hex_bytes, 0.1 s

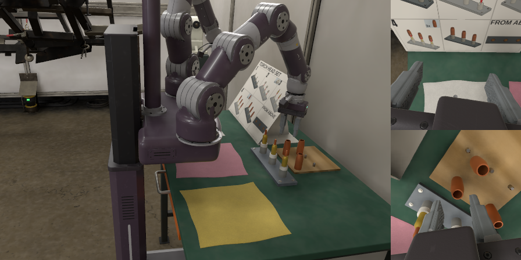R 372 486 1098, -1 100 0, 86 0 -51, 40. L 165 338 1394, 46 88 10, 5 9 -99, 94. Base. Camera 1414, 2 41 91, 100 -4 0

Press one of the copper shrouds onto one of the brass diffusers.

80780C836800800800927800800800800800800000800800800
